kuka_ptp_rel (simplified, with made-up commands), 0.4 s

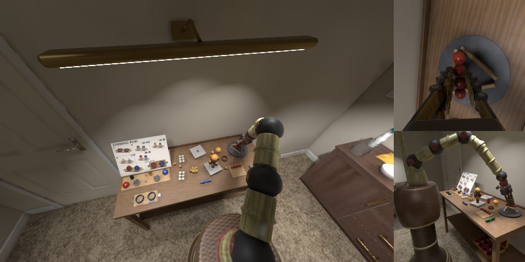R joints 34 63 1 79 34 18 14, 726 -415 93, 40 -6 -91, -90 -20 -38, 24. Torso joints 323. Camera 60 166 1057, 68 -17 -71, -24 -97 0

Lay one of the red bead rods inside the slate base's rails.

PTP_REL {A1 0.65, A2 3.04, A3 -0.54, A4 -3.69, A5 3.90, A6 3.14, A7 5.14}
GRIP(14.3)
